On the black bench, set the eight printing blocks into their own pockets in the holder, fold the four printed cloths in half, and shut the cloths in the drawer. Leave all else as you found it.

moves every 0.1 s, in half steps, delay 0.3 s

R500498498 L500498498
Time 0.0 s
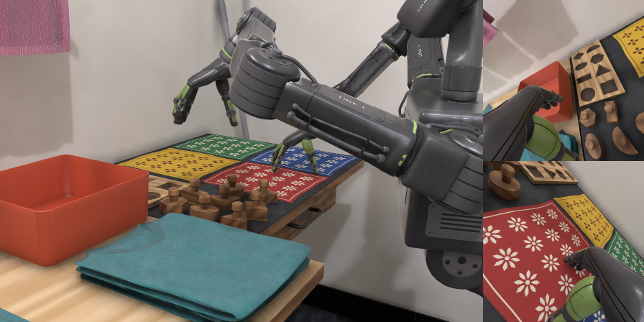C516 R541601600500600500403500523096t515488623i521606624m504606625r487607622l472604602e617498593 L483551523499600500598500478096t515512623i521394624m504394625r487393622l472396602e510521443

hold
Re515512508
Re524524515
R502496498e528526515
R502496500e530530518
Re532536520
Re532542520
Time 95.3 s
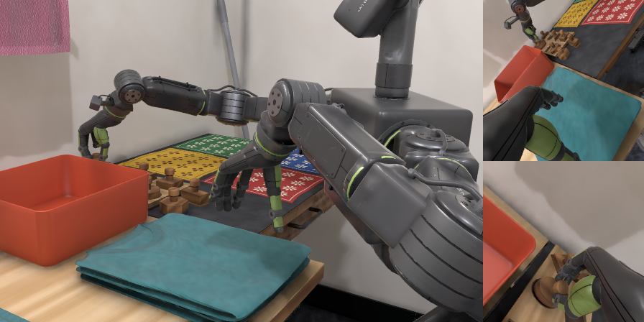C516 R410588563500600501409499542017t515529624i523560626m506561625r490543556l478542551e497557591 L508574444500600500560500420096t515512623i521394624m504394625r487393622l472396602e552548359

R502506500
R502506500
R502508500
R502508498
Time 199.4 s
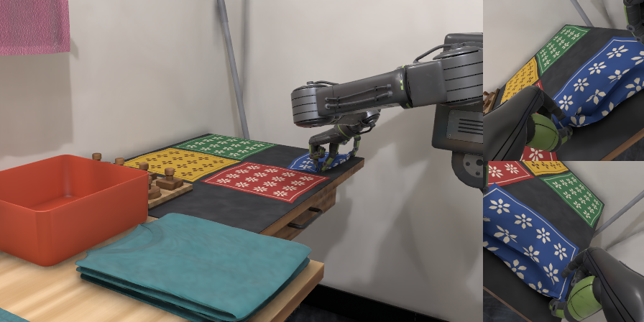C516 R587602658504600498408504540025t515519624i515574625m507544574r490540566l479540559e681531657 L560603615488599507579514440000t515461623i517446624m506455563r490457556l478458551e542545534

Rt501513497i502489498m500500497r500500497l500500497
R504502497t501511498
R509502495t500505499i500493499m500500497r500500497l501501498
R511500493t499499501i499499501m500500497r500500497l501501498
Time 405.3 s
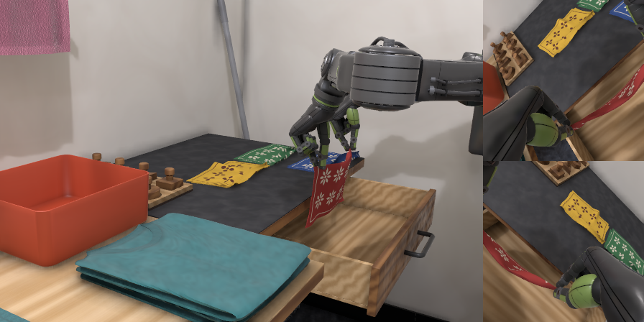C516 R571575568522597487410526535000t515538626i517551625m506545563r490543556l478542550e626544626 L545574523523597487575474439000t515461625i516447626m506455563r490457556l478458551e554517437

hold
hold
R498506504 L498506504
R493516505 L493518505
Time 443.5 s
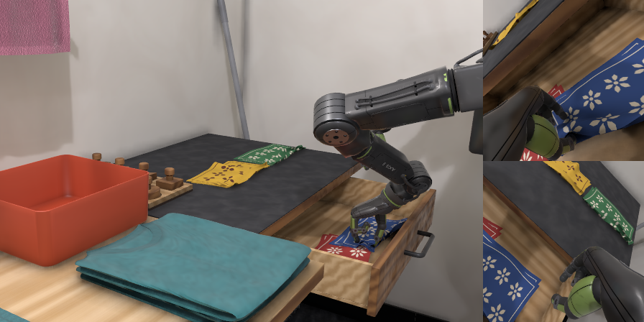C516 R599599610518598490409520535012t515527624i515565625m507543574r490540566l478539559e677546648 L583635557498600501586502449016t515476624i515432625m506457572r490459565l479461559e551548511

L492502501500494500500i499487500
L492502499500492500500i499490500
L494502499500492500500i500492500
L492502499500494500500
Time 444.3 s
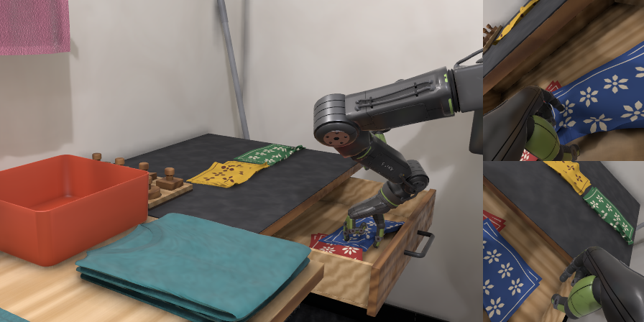C516 R599599610518598490409520535012t515527624i515565625m507543574r490540566l478539559e677545648 L581635558499600501589502455040t515490624i515413625m506457575r490459566l478461560e551548510

Li500501500
Li500502500
hold
Li500502501
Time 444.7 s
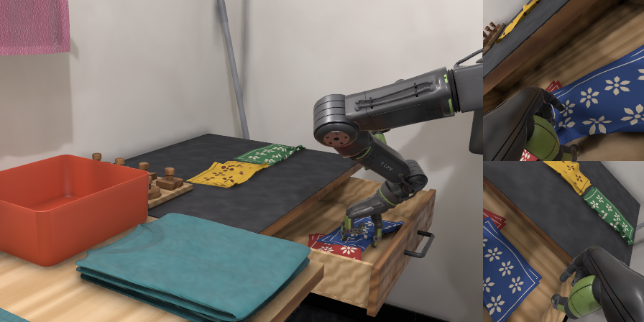C516 R599599610518598490409520535012t515527624i515565625m507543574r490540566l478539559e677545648 L580635558498600501591502458040t515490624i515414625m506457575r490459566l478461560e551548510

Li500502501
Li500503500
hold
L500496498
L500486498i500502500
L500478498
L500472498
L502462498i500499500
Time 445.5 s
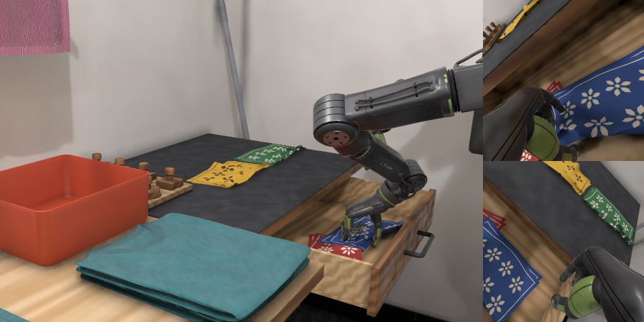C516 R599599610518598490409520535012t515527624i515565625m507543574r490540566l478539559e677545648 L580635558498600501591502458038t515490624i515417625m506457575r490459566l478461560e551548510

L500456498
L500468498
hold
hold
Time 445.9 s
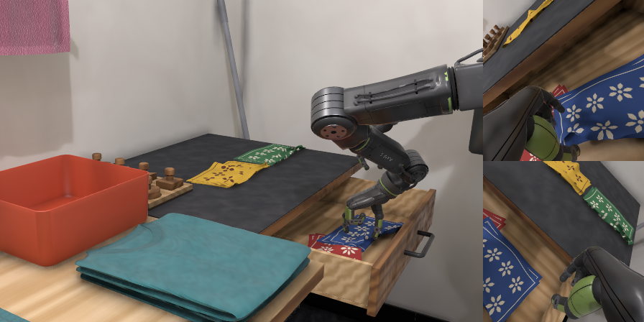C516 R599599610518598490409520535012t515527624i515565625m507543574r490540566l478539559e677545648 L580628558498600501591502458038t515490624i515417625m506457575r490459566l478461560e549544510

L500498498
R498496498t500497500i500503500 L500496498t500496500i500505500
R490488499502502502500 L494482497500502498500t500488500i500512500
R480478502502502504500 L486464496498504496500i500512500
R465468506503500504500 L477444493497508494500t500490500i500511500
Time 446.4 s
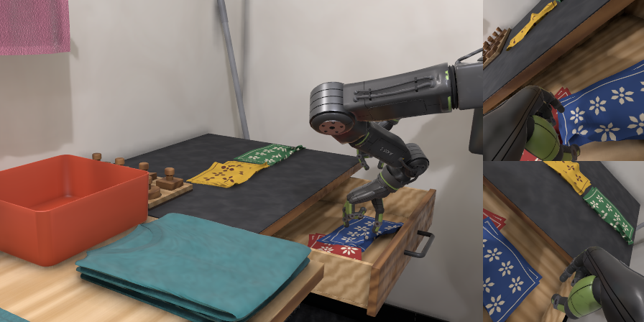C516 R599599610518598490409520535012t515527624i515565625m507543574r490540566l478539559e677545648 L580625558498600501591502458038t515490624i515417625m506457575r490459566l478461560e549542509

R455462507503500504500 L471430492497510494500t500492500i500505500
R445462505503500506500 L467420492497512494500t500498500i500504500
R439468507505500507500 L464416494495512491500t500497500
R435476506505498507500 L458422497495512491500t500497499i500506499m500500499l501500499
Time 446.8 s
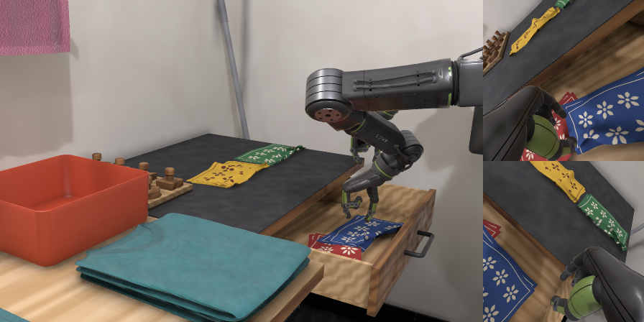C516 R593594611515598492408517536016t515525624i515568625m507543574r490540566l478539559e674545648 L576616557502600499589498454018t515477624i515431626m506457575r490459566l478461560e546534505

R433484504503498506500 L448428500495512491500t500498500i500501500m500499500l501500500
R431492504503500506500 L433444504498510496500
R429496504503500506500e448498484 L422460511502506500500
R431498502503498506500e452496484 L418476514502504502500
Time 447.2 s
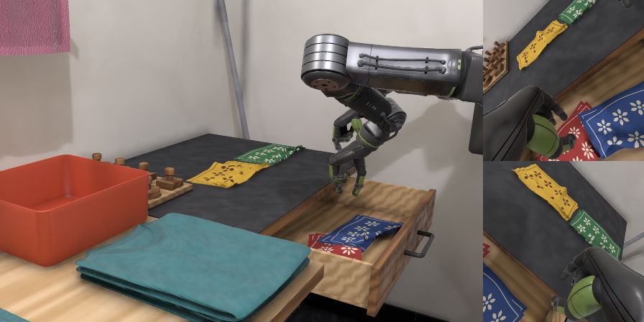C516 R578588613511599494407512536016t515525624i515568625m507543574r490540566l478539559e664544647 L568599556508600496584491447012t515473624i515435625m506457574r490459566l479461559e542517493

R431500504 L414484516502504504500
R431500506503500506500 L413488518503504504500
R431500504503500506500 L415488518503502504500
R431502506503500506500 L415490518503502504500e500498498
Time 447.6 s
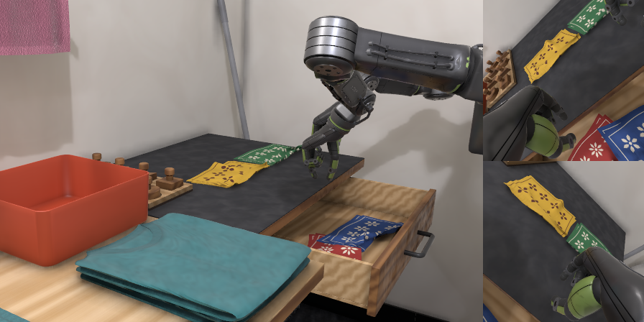C516 R562588614507600496407508535016t515525624i515568625m507543574r490540566l478539559e652544643 L550591559508600495581491442013t515473624i516434626m506456574r490459566l479461560e542509482

R433506508503500506500 L415494522503504504500e501496510
R434512510 L417502524503502504500
R434514512503498504500 L418510526503500506500
R436516514503498506500 L420516531
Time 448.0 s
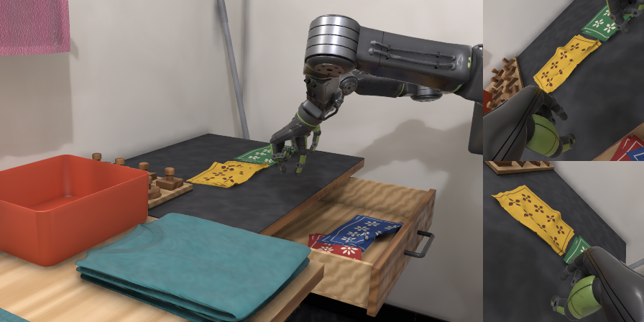C516 R546589615504600498406504535016t515525624i515568625m507543574r490540566l478539559e641544638 L531589563505600497580494440013t515473624i516434626m506456574r490459566l479461560e542508479

R438520515 L424520531502500504500
R444520513502500504500 L432522530503500504500
R450516512 L441520525503500504500
R463512510502500504500 L453514519
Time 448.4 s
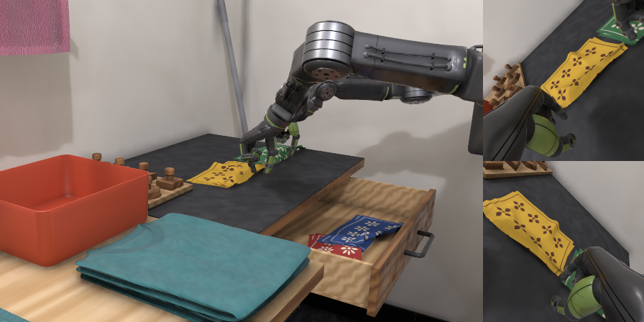C516 R531593618501600500406501534016t515525624i515568625m507543574r490540566l478539559e631545630 L512592569502600499580497440013t515473624i516434626m506456574r490459566l479461560e542511485

R473508507 L468508516502500504500
R487504505502500502500 L485502510
L498500502
hold
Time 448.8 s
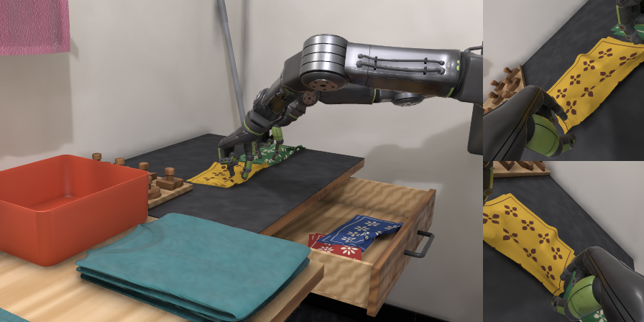C516 R521597620499600501406499534016t515525624i515568625m507543574r490540566l478539559e622545621 L499597574500600500580500440013t515473624i516434626m506456574r490459566l479461560e542517492

hold
hold
hold
L504498500
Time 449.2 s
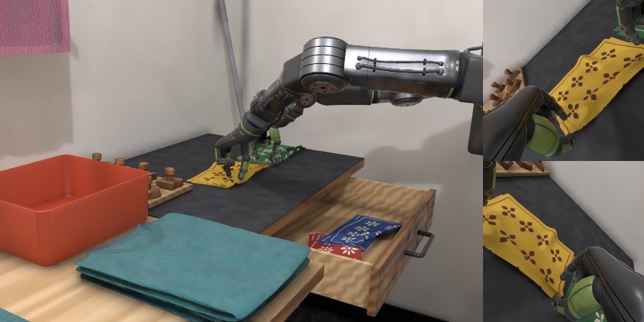C516 R519597621499600501406498534016t515525624i515568625m507543574r490540566l478539559e620545619 L497597575499600500580501440013t515473624i516434626m506456574r490459566l479461560e542518494

hold
R504496500
L504496500
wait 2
R502510500502500502500 L502510500
R502522500 L504522500502500502500
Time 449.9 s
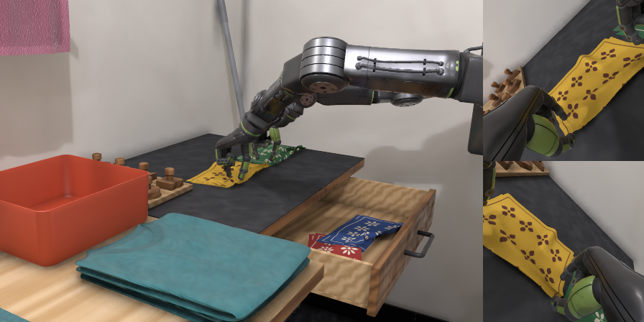C516 R520597621499600501406498534016t515525624i515568625m507543574r490540566l478539559e621545619 L498597575499600500580501440013t515473624i516434626m506456574r490459566l479461560e542518494

R502528500502500502500 L504526500
R502522500502500504500 L504522500502500502500
R502512500e498502498 L504514500502500502500
hold
